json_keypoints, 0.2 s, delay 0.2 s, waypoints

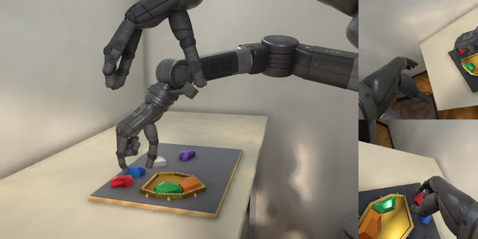R 680 -147 66, 0 0 -100, 81 59 0, 24, tips 15 20 124, 15 74 125, 6 44 74, -10 40 66, -22 39 59. L 585 69 277, 0 0 -100, -100 0 0, 96, tips 15 12 123, 21 -106 124, 4 -106 125, -13 -107 122, -28 -104 102. Camera 493 525 321, 13 -97 -22, -99 -13 -1
{"right": {"points": [680.1, -147.4, 185.6, 661.9, -160.1, 65.6, 697.7, -134.1, 65.6], "thumb": [15.0, 19.7, 124.2], "index": [15.1, 74.3, 125.3], "middle": [6.5, 43.6, 74.1], "ring": [-9.9, 40.1, 65.6], "little": [-21.5, 39.3, 59.3]}, "left": {"points": [585.4, 68.5, 396.7, 527.0, 68.6, 276.9, 643.0, 68.7, 276.5], "thumb": [15.1, 12.0, 123.1], "index": [21.1, -105.7, 124.2], "middle": [4.0, -106.2, 125.3], "ring": [-12.5, -106.9, 121.5], "little": [-28.1, -104.4, 102.2]}}

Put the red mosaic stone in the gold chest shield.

{"right": {"points": [716.6, -158.8, 177.4, 696.2, -162.5, 57.2, 739.0, -154.7, 57.5], "thumb": [15.1, 19.5, 124.3], "index": [15.1, 73.3, 125.2], "middle": [6.4, 43.7, 74.3], "ring": [-10.0, 40.3, 65.3], "little": [-21.3, 39.4, 59.4]}, "left": {"points": [585.3, 68.1, 397.2, 526.9, 68.1, 277.4, 642.9, 68.2, 277.0]}}
